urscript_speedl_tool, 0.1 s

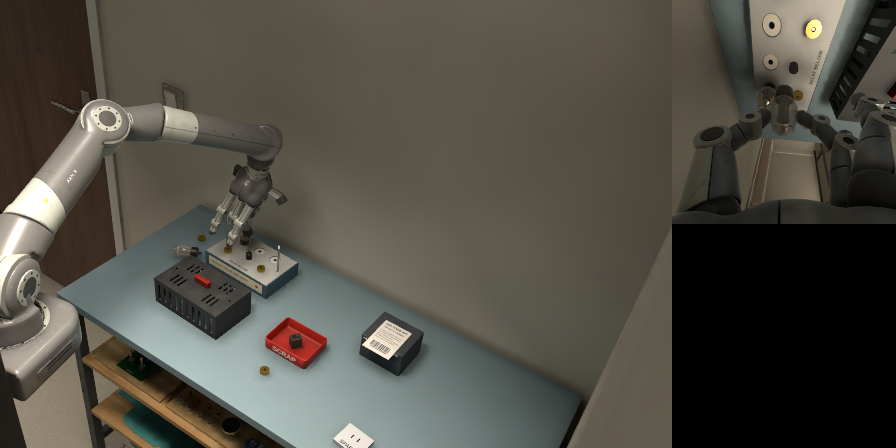R -150 1095 1530, -18 97 17, -54 5 -84, 32, tips 0 -29 175, 30 94 176, 0 26 177, -30 94 177. Base. Camera 1272, 5 58 81, 100 -9 0

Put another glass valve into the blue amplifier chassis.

speedl(in_tool([0.114, -0.099, 0.024, -0.04, -0.82, 0.25]), a=5)
rq_move(225)
set_thumb([0.000, 0.000, 0.000])
set_index([0.000, 0.000, 0.000])
set_middle([0.000, 0.000, 0.000])
set_ring([0.000, 0.000, 0.000])
set_base([0.000, 0.000, 0.00])
